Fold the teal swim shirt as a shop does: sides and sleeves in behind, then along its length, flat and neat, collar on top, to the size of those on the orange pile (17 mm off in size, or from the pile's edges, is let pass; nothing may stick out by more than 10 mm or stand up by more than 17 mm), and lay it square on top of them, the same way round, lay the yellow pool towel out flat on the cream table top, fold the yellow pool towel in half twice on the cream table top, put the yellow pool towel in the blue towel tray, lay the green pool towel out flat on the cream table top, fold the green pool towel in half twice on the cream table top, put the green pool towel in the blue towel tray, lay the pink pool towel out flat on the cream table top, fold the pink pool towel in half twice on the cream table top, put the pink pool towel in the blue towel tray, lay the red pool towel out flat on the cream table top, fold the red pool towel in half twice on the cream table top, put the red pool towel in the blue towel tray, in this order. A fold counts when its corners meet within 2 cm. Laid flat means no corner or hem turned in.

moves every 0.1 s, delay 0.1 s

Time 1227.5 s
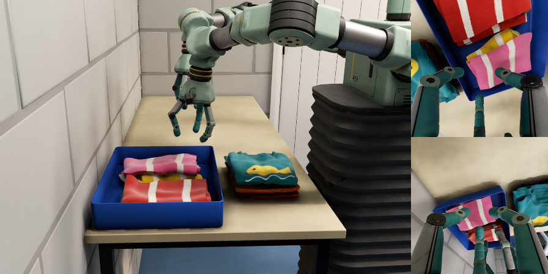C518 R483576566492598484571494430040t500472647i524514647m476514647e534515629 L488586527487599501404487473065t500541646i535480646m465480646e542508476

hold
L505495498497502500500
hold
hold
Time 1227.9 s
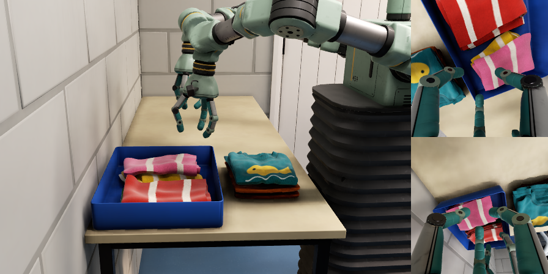C518 R483576566492598484571494430040t500472647i524514647m476514647e534515629 L490583526487599495403486479065t500541646i535480646m465480646e543504478

hold
R502498498500501499500 L504495494t500505500i504498500m496497500
R502498496501501499500 L506492488500501500500t500513500i511494500m489493500
R503497493502501499500 L509487480500502500500t500521500i518490500m482489500
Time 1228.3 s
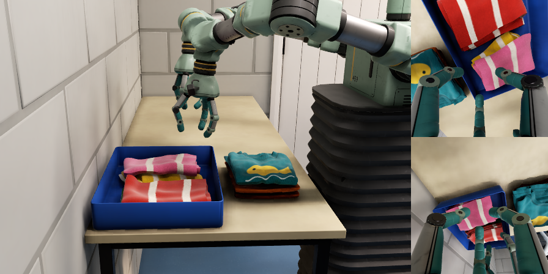C518 R483576565493598484571494430040t500472647i524514647m476514647e534515629 L491583526487599494403486480069t500543646i537479646m463479646e543504478

R504497491503501499500 L512484475500503500500t500525500i523487500m477487500
R504496489503501498500 L515481470501503500500t500527500i525486500m476486500
R505496488504501498500 L518480467501503500500t500519501i520488500m480489500
R505495486504502498500 L520479465500504500500
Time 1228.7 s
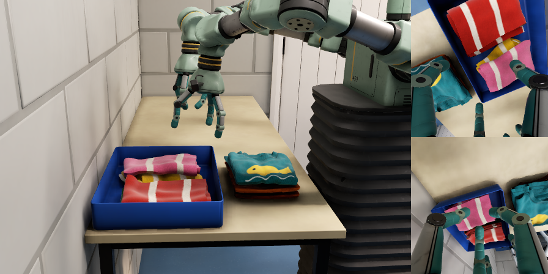C518 R484575563494599487570495429040t500472647i524514647m476514647e533514625 L494578518487599495402486483130t500573647i563464647m437464647e546500471

R506495485505502498500 L523479465500504500500t500507499
R505494483506502497500 L524479465500505500500t500504499
R506494482506502497500 L526480465500505500500t500502499
R506494480507502497500 L527482466500506500500
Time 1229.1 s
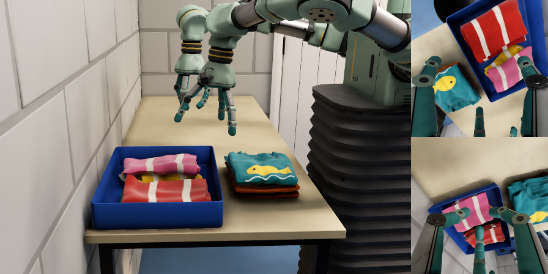C518 R485574558497600493568497427040t500472647i524514647m476514647e532512618 L501572507486599496402486487142t500583647i571459647m429459646e553496459

R507494480507503497500 L528483468500506500500
R507494479508503498500 L528484471500506501500
R507494480507502498500 L528486474500505501500
R507494481507502498500 L527487477500505502500
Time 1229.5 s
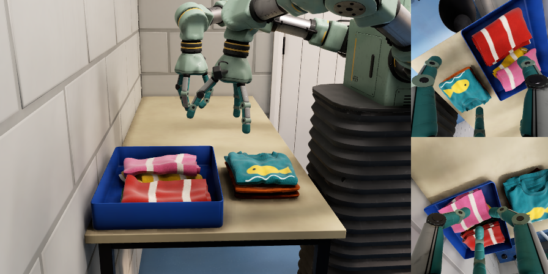C518 R487572552500600501566500425040t500472647i524514647m476514647e531510608 L509567496485599497401485494142t500582647i571459647m429459647e562492447

R506495483507502498500 L525490480500505501500
R505495485506502498500 L522492484500505501500
R505496488505502499500 L518493488500504501500
R504496492 L513495493
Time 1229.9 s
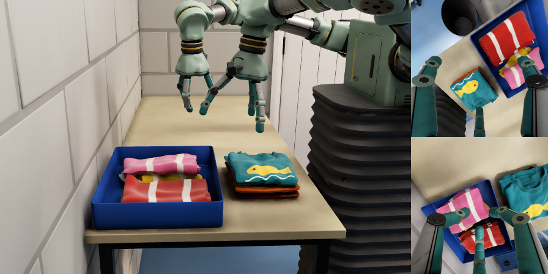C518 R488571546503600508565504424040t500472647i524514647m476514647e532508597 L516564490483599499401483499142t500582647i571459647m429459647e570491439

hold
R502498500501500500500
hold
hold
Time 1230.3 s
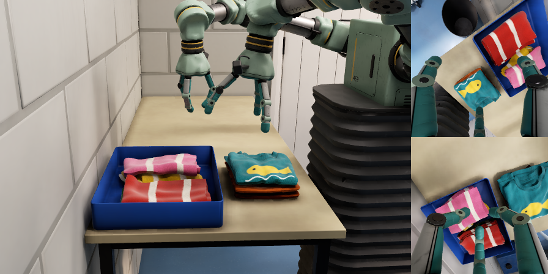C518 R489570544503599510564506423040t500472647i524514647m476514647e533508593 L519563488483599499401483500142t500582647i571459647m429459647e573491436

L501499501
hold
hold
R501499503
R501499504 L501498502
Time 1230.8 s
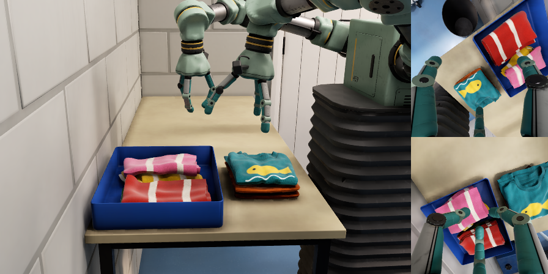C518 R489570544503599511564506424040t500472647i524514647m476514647e533508592 L519563488483599499401483500142t500582647i571459647m429459647e573491436

hold
hold
hold
hold
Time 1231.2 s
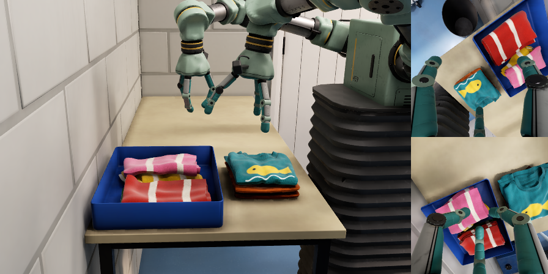C518 R489570545503599510564506424040t500472647i524514647m476514647e533508593 L519563488483599499401483500142t500582647i571459647m429459647e573491436

R500501499499500501500
R497504496498500503500
R495507494498499504500
R494508492497499505500
R493510491497499506500
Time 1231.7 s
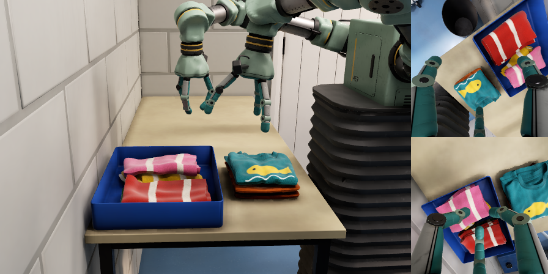C518 R487572543500600509564507424040t500472647i524514647m476514647e532509593 L519563488483599499401483500142t500582647i571459647m429459647e573491436

R492511490496499507500
R491513489496499508500
R490513489496499509500
R490515488495498509500
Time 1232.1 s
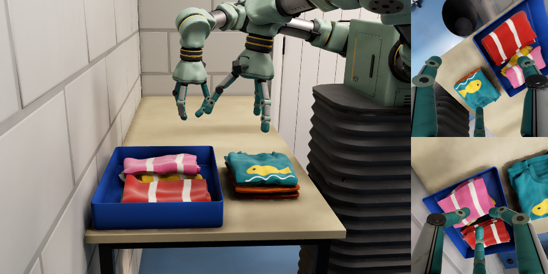C518 R484576540493600505565509424040t500472647i524514647m476514647e532511593 L519563488483599499401483500142t500582647i571459647m429459647e573491436

R491516488495498509500
R491517488495498510500
R492518488495499510500
R493519489495499510500
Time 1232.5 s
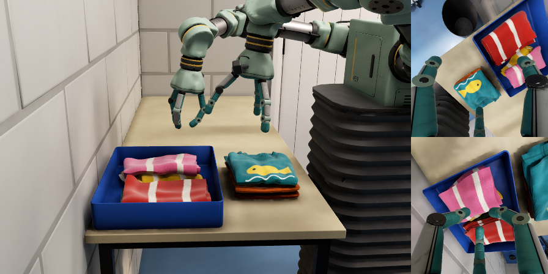C518 R480582535483598500565512425040t500472647i524514647m476514647e531516593 L519563488483599499401483500142t500582647i571459647m429459647e573491436

R493520490495499511500
R494521490494498511500
R495522490494498512500
R497524491494498513500
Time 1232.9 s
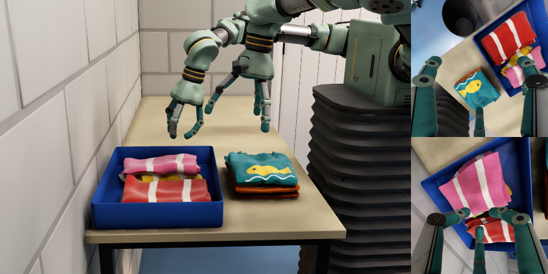C518 R477588531471596495565515425040t500472647i524514647m476514647e530521595 L519563488483599499401483500142t500582647i571459647m429459647e573491436

R498524491494498513500
R499524492494498512500
R499523493495499511500
R500522496496499508500
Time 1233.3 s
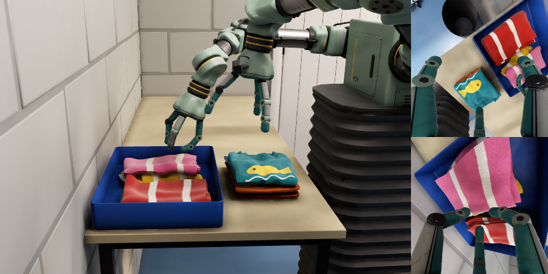C518 R475596528459590488564519425040t500472647i524514647m476514647e529527598 L519563488483599499401483500142t500582647i571459647m429459647e573491436

R500520498
R501518500
R501517500499500501500
R501515501
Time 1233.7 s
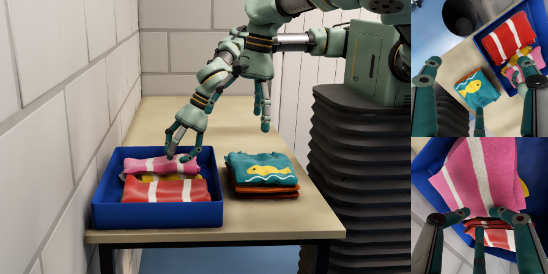C518 R475603527454588486563521425040t500472647i524514647m476514647e529532599 L519563488483599499401483500142t500582647i571459647m429459647e573491436

R501512501
R501509503
R501506504
R501504506
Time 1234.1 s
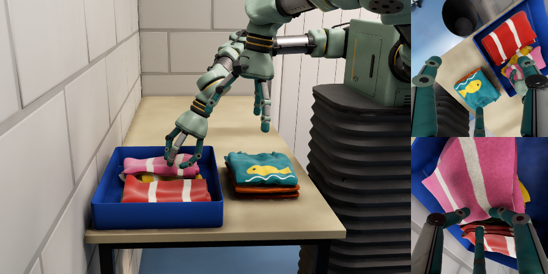C518 R475607527454588485563521425040t500472647i524514646m476514647e529536598 L519563488483599499401483500142t500582647i571459647m429459647e573491436

R501503507
R500502508
R500501508i501500501
R500501508
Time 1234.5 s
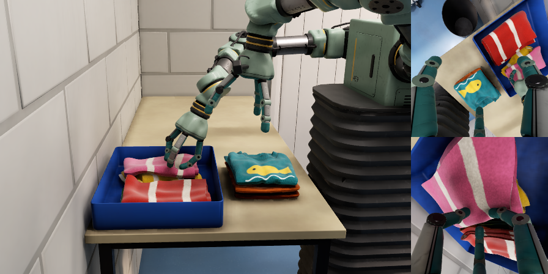C518 R475608529454587485563521425039t500472647i523514646m476514647e529537600 L519563488483599499401483500142t500582647i571459647m429459647e573491436

R500500507
R500500507i502500501
R500499506
R500499506
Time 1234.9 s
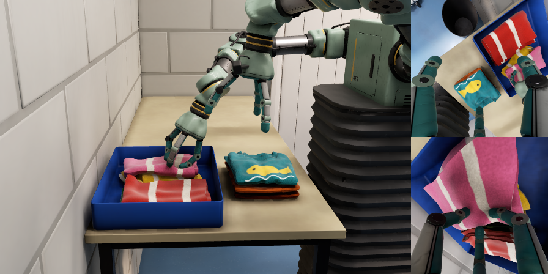C518 R474609531454587485563521425039t500472647i523514647m476514647e529537602 L519563488483599499401483500142t500582647i571459647m429459647e573491436

R500499505
R500499504i502499500
R500499504
Ri503499500
